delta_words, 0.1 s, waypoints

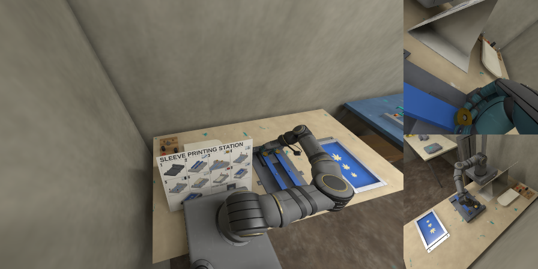R 373 679 420, 0 100 0, -99 0 14, 21, tips 13 20 105, 18 56 105, 3 52 106. Base. Camera 736, 0 77 64, 100 0 0

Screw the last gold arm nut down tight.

R right 0 close 17t502522493i499486495m501493496 B500500500
